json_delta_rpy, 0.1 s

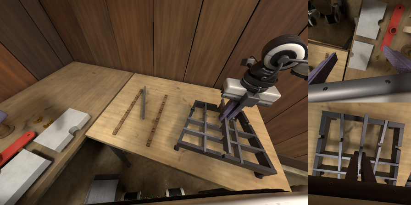R 369 -303 104, 0 0 -100, -38 -92 0, 8. L 300 390 277, 0 0 -100, 0 100 0, 128. Base. Head -4 48. Camera 149 -6 465, 67 -5 -74, -7 -100 0

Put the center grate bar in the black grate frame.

{"right": {"position": {"x": -0.5, "y": 0.5, "z": -2.3}, "grip": 0.00}}
